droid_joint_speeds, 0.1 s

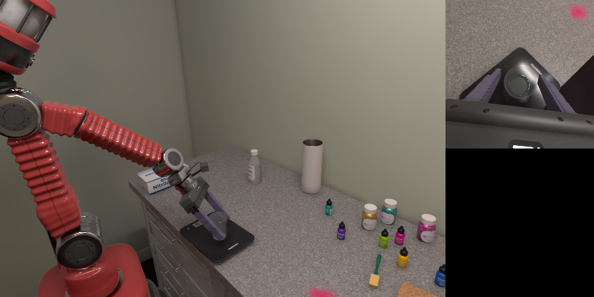R joints 3 -13 142 -44 29 -109, 432 -112 970, 45 -35 -82, -62 -78 0, 86. Camera 100 -861 1578, 40 84 -38, 89 -45 -8

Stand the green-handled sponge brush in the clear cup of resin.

[-0.06, -0.32, -0.22, 0.50, 0.45, -0.55, 0.62]
